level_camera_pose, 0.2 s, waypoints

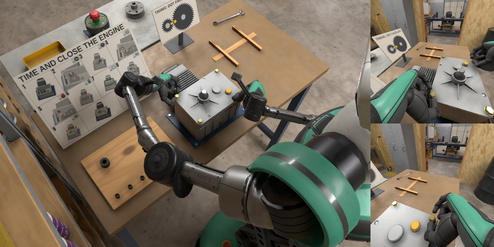R 199 922 660, -39 82 42, 74 0 68, 11, tips 18 28 106, 17 66 107, 7 43 74, -10 40 66, -21 39 59. L -23 922 640, 54 82 -18, -31 0 -95, 12, tips 18 -28 106, 18 -66 107, 6 -44 74, -10 -40 66, -21 -39 59. Base. Camera 1926, 0 87 50, 100 0 0
R550730415461582542574500568011t500500500i500500500m500500500r500500500l500500500 L494731410554582482469500405012t500500500i500500500m500500500r500500500l500500500 B500500500

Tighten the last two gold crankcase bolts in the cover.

R550730415451582529552500586011t500499500m500501500l501500499 L494731410557582499499500400012i500501500m500500499
